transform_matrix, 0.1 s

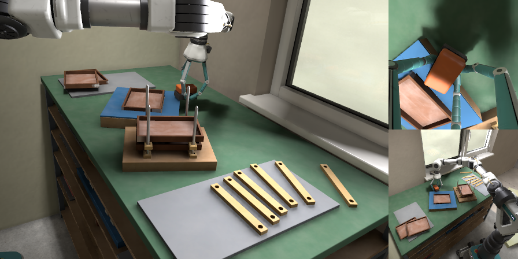R 413 -669 858, 5 9 -99, -95 -30 -8, 36, tips 0 -43 198, 6 14 194, -7 14 195. Base. Camera -730 -481 1290, 88 -17 -44, -15 -98 8
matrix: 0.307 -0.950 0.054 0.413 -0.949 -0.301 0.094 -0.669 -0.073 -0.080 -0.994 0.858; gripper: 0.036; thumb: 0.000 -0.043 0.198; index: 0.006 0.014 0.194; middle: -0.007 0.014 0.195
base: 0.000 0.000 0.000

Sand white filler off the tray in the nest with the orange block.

matrix: 0.389 -0.920 0.040 0.432 -0.916 -0.382 0.122 -0.659 -0.097 -0.085 -0.992 0.858; gripper: 0.022; thumb: 0.000 -0.005 0.189; index: 0.007 -0.012 0.189; middle: -0.009 -0.011 0.191
